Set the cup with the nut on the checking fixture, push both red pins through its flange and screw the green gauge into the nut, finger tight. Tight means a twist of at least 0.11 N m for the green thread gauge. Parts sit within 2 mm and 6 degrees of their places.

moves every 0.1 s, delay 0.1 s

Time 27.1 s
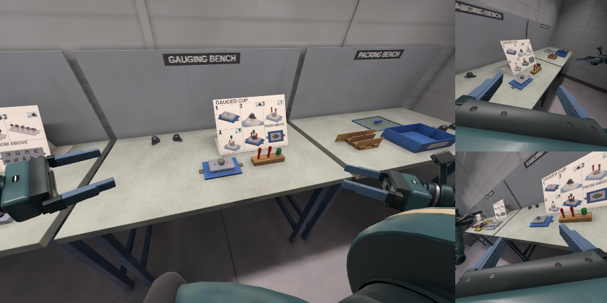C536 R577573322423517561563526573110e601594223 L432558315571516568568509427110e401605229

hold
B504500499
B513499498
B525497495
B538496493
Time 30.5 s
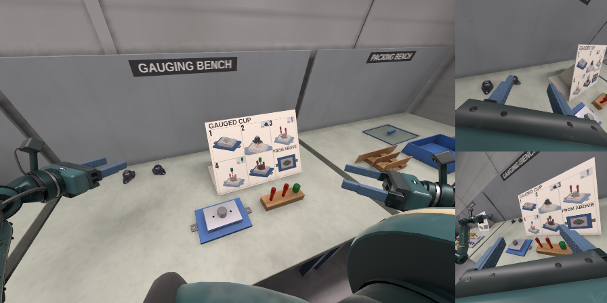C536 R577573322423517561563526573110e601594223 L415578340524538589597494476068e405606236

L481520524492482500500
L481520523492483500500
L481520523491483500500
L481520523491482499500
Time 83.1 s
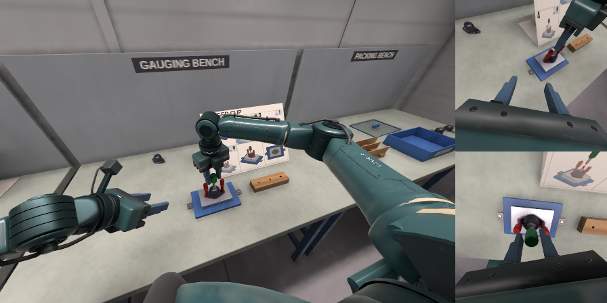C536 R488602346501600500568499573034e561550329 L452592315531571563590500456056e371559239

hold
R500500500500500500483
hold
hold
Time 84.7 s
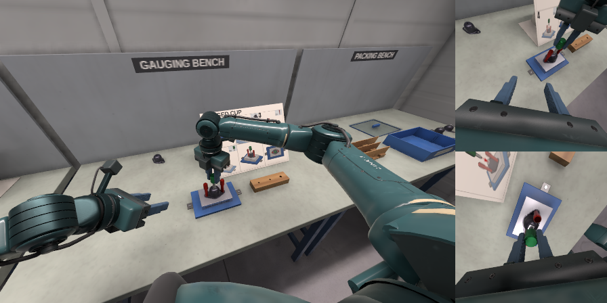C536 R488602346501600501569500427022e560553328 L451592315531571563590500456056e371559239

R500500500500556501500
R499500500500557501500
R500500500500557501500e499502500
R500500500500557501500
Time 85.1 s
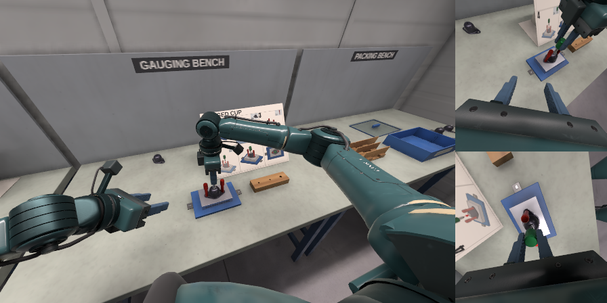C536 R488602346501600501493501400023e560555328 L451592315531571563590500456056e371559239

R500500500500557501500
R500500500500557501500
R500500500500556501500
R500500500499556501500e499505499
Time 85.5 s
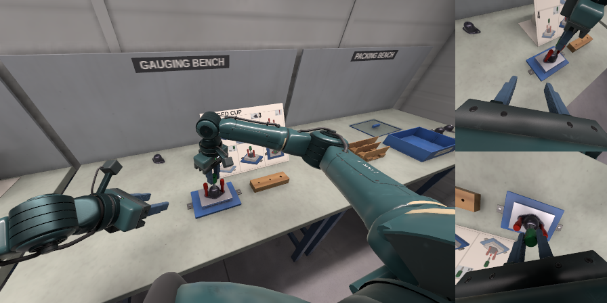C536 R488602346501600501421501438022e560557328 L451592315531571563590500456056e371559239

R500500500499556501500
R499500500500556500500
R499500500500557500500e498505499
R500500500500557501500
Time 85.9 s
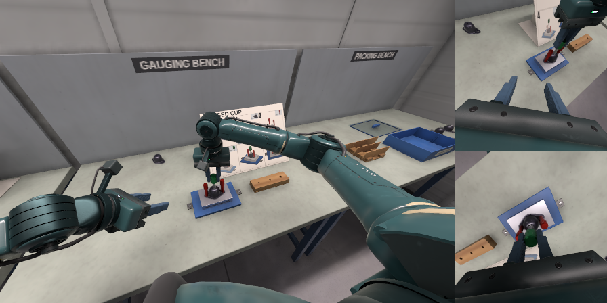C536 R488603346501600501400501505022e559559327 L451592315531571563590500456056e371559239

R500500500500557501500
R500500500500557501500
R499500500500557501500e499505499
R499500500500553501500
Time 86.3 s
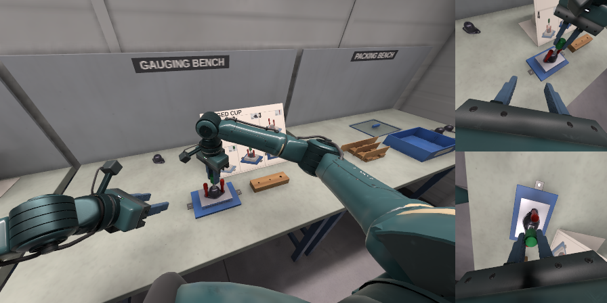C536 R488603346501600500437500577022e559562327 L451592315531571563590500456056e371559239

R499500500500533501500
R500500500500513500500
hold
hold
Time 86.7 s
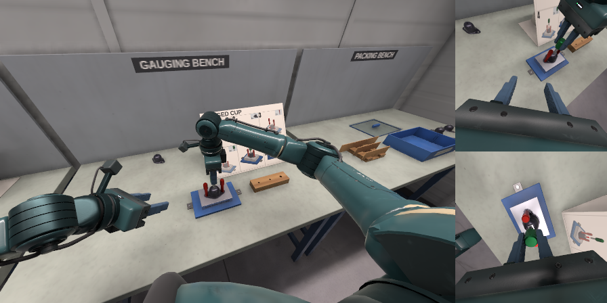C536 R488603346501600500483500598022e558563326 L451592315531571563590500456056e371559239

R500500500500500500511
hold
hold
hold
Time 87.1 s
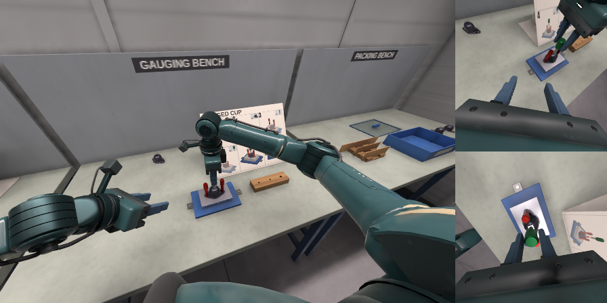C536 R488602346501600500483500598033e558563326 L451592315531571563590500456056e371559239

R500500500500496500500
R500500500501477500500
R500500500501456500500
R500500500500446500500
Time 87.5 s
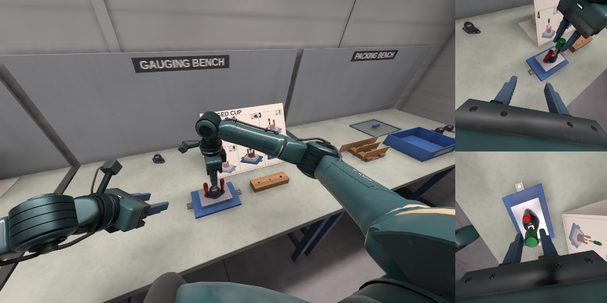C536 R488603346501600501461499592033e559562327 L451592315531571563590500456056e371559239

R500500500500444499500e502491502
R500500500500443499500
R500500500500443500500
R500500500500444500500
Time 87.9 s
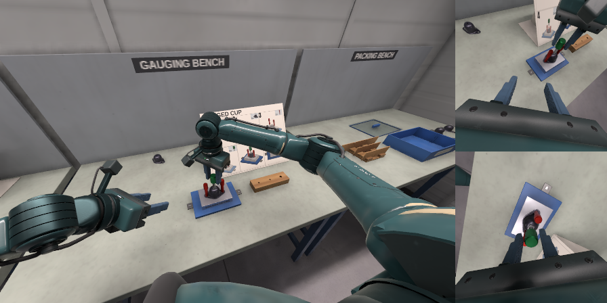C536 R488603346501600501406500534033e560559327 L451592315531571563590500456056e371559239

R500500500500444499500e501491502
R500500500500444499500
R500500500500444499500
R500500500500444500500
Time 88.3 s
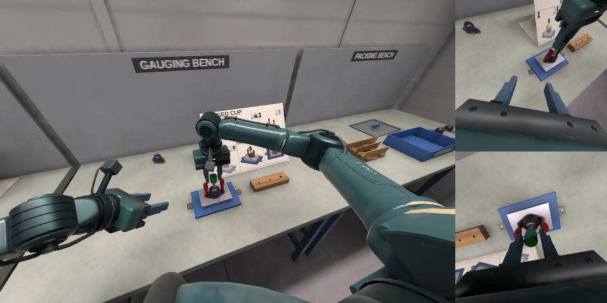C536 R488603346501600501412501453033e560557328 L451592315531571563590500456056e371559239

R500500500500443500500
R500500500500443500500
R500500500500444499500e501493501
R500500500501444499500
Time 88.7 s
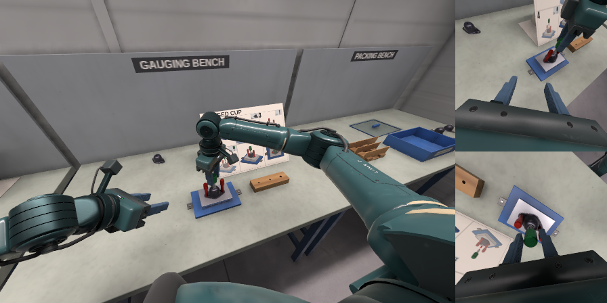C536 R488603346500600500465501406033e560556328 L451592315531571563590500456056e371559239

R500500500501443500500
R500500500500443500500
R500500500500444499500
R500500500500444499500e500493501
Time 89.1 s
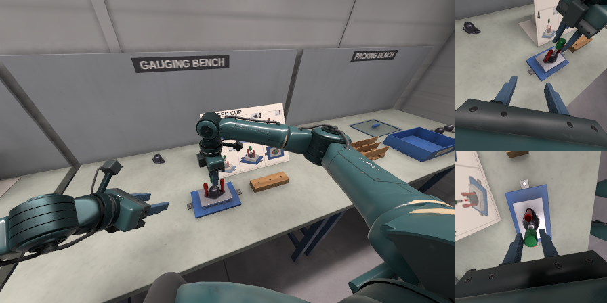C536 R488603346500600501555500416033e560553328 L451592315531571563590500456056e371559239

R500500500500443500500
R500500500500444500500
R500500499500444500500
R500500500500444500500
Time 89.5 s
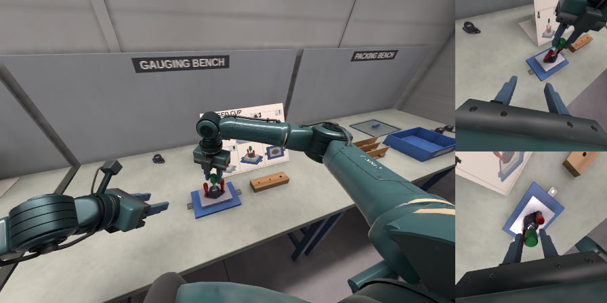C536 R488603346501600500599499483033e561551329 L451592315531571563590500456056e371559239

R500500500501443500500e499494501
R500500500501442500500
R500499500500446500500
R500500500500466500500
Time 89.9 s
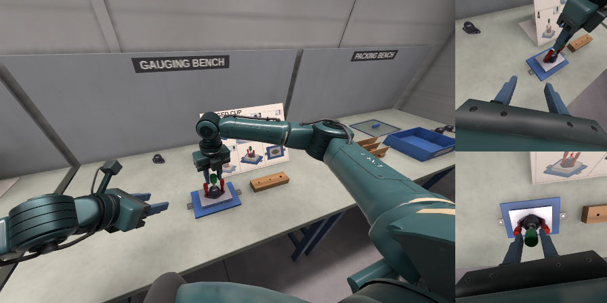C536 R488603346500600501579499562033e561550329 L451592315531571563590500456056e371559239

hold
hold
R500500500500500500483
hold
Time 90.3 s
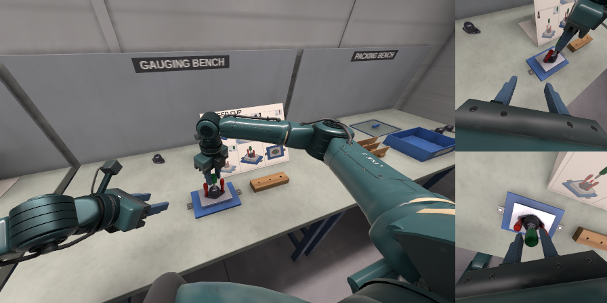C536 R488603346500600501565499576033e561550329 L451592315531571563590500456056e371559239

hold
hold
R500500500500504500500
R500500500500523500493
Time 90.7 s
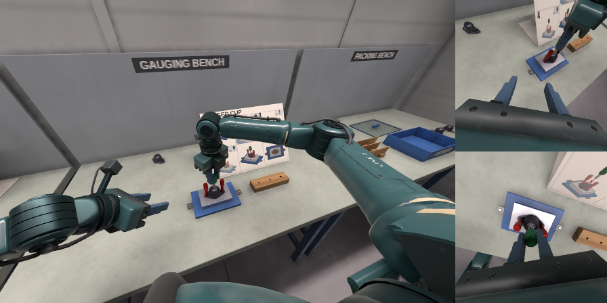C536 R488603346500600501565499576023e561550329 L451592315531571563590500456056e371559239

R500500500500544500504
R500500500500555500500e499501500
R500500500500556500500
R500500500500556501500
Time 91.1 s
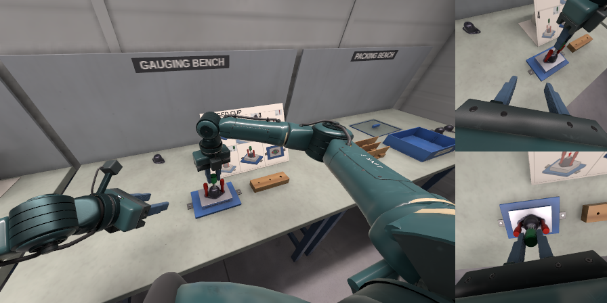C536 R488603346501600501597499523023e561551329 L451592315531571563590500456056e371559239

R500500500500557501500
R500500500499557501500e499502500
R499500500499557501500
R499500500500556501500
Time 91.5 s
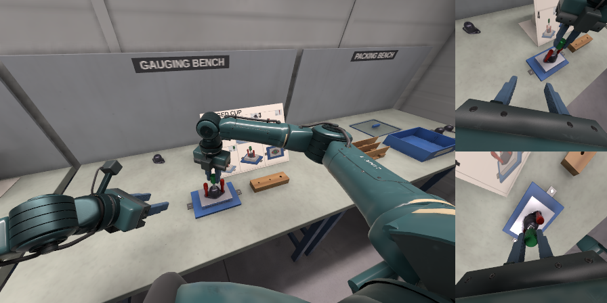C536 R488603346501600500582500443023e561552329 L451592315531571563590500456056e371559239

R499500500500556501500
R500500500500557501500
R500500500500557501500e499502500
R500500500500557501500
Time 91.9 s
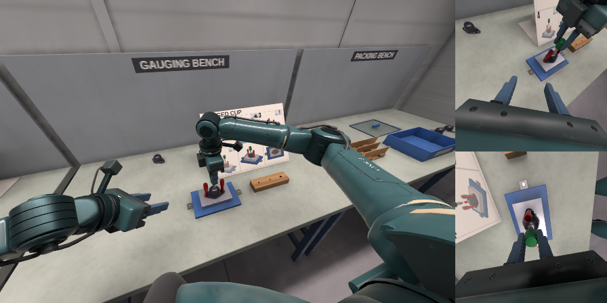C536 R488603346501600501514501401023e560554328 L451592315531571563590500456056e371559239

R500500500500557501500
R500500500500557501500
R500500500500556501500
R500500500500556501500e500504499
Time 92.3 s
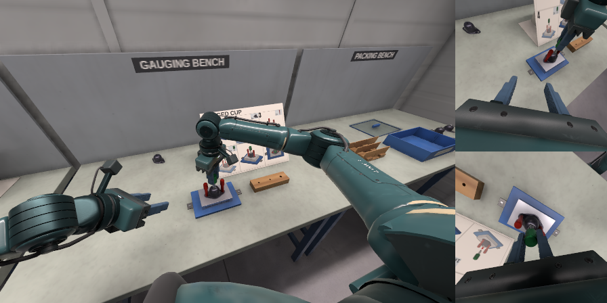C536 R488603346501600501436501423023e560557328 L451592315531571563590500456056e371559239

R499500500500556501500
R499500500500557501500
R500500500500556501500
R500500500500557501500e500505499
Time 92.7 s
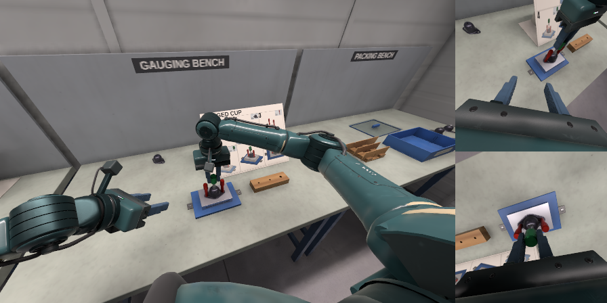C536 R488603346501600501400501496023e559559327 L451593315531571563590500456056e371559239

R500500500500556501500
R499500500500557501500
R499500500500556501500e498505499
R499500500500556501500
